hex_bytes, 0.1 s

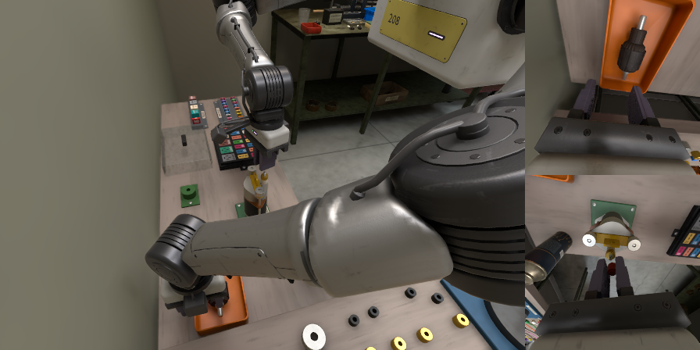R 14 377 446, -1 100 0, -54 0 84, 13. L -100 489 182, 0 100 0, 97 0 23, 50. Base. Camera 591, 2 69 73, 100 -3 0

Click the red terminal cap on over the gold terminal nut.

80C7FB816800800800FF680080080080080080076B800800800
